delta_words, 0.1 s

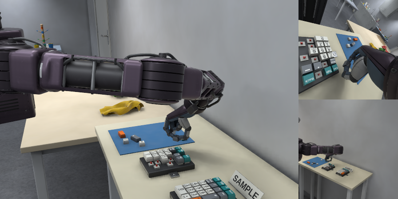R 68 383 851, 0 100 1, -80 -1 60, 7, tips 15 25 90, 15 51 92, 6 38 53, -8 35 47, -18 35 42. Base. Camera 428, -1 29 96, 100 4 0

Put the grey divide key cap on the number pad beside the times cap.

R left 6 down 1 near 23 ccw 25 close 7t501507497i501493497m500500501r500500500l500500500
